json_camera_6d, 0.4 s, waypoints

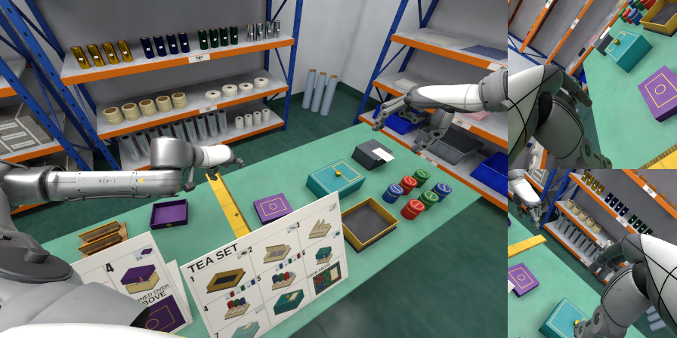R 327 -73 479, -11 59 80, -64 -65 39, 73, tips 12 8 134, 26 99 135, 6 96 135, -10 44 72. L -85 11 701, 9 42 90, -87 47 -13, 53, tips 11 -3 134, 16 -98 136, 6 -47 80, -11 -43 72. Base. Head 19 46. Camera 709, 0 -69 -72
{"right": {"position": [0.327, -0.073, 0.479], "rotation": [-0.756, 0.470, -0.455, -0.645, -0.654, 0.395], "gripper": 0.073, "thumb": [0.012, 0.008, 0.134], "index": [0.026, 0.099, 0.135], "middle": [0.006, 0.096, 0.135], "ring": [-0.010, 0.044, 0.072]}, "left": {"position": [-0.085, 0.011, 0.701], "rotation": [0.476, 0.776, -0.413, -0.874, 0.468, -0.128], "gripper": 0.053, "thumb": [0.011, -0.003, 0.134], "index": [0.016, -0.098, 0.136], "middle": [0.006, -0.047, 0.080], "ring": [-0.011, -0.043, 0.072]}, "base": [0.000, 0.000, 0.000], "head": [0.331, 0.799]}

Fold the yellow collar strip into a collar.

{"right": {"position": [0.327, -0.073, 0.479], "rotation": [-0.756, 0.470, -0.456, -0.645, -0.655, 0.394], "gripper": 0.042, "thumb": [0.014, 0.024, 0.134], "index": [0.026, 0.081, 0.135], "middle": [0.006, 0.078, 0.135], "ring": [-0.010, 0.044, 0.072]}, "left": {"position": [-0.095, 0.088, 0.752], "rotation": [0.466, 0.685, -0.559, -0.884, 0.383, -0.267], "gripper": 0.036, "thumb": [0.012, -0.021, 0.133], "index": [0.017, -0.081, 0.135], "middle": [0.006, -0.047, 0.080], "ring": [-0.011, -0.044, 0.070]}, "base": [0.000, 0.000, -0.001], "head": [0.330, 0.799]}
